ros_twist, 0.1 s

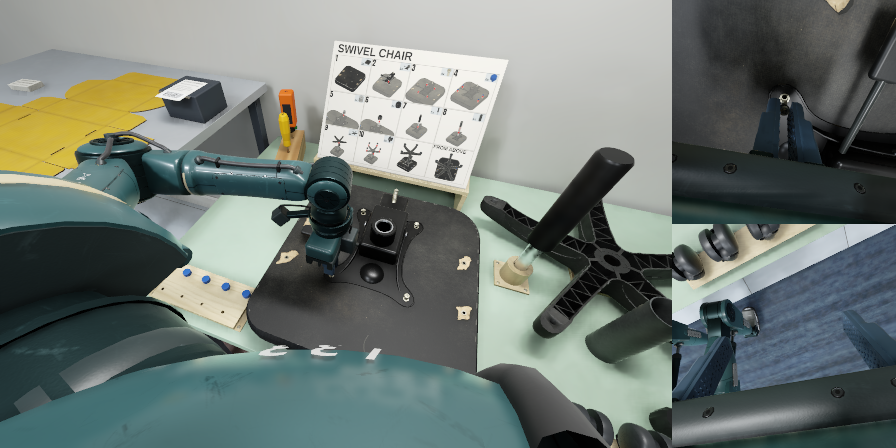R 268 -422 250, -1 0 -100, 0 -100 0, 110. L 356 213 119, 0 0 -100, 98 20 0, 9. Base. Head 32 48. Camera 96 41 587, 57 35 -74, 52 -85 0

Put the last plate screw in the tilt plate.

right_twist: {linear: {x: 0.000, y: 0.000, z: 0.000}, angular: {x: 0.00, y: 0.00, z: 0.00}}
right_gripper: {position: 0.110}
left_twist: {linear: {x: 0.000, y: 0.000, z: -0.038}, angular: {x: 0.00, y: 0.00, z: 0.00}}
left_gripper: {position: 0.000}
cmd_vel: {linear: {x: 0.000, y: 0.000}, angular: {z: 0.00}}
head: {pan: 0.00, tilt: 0.00}
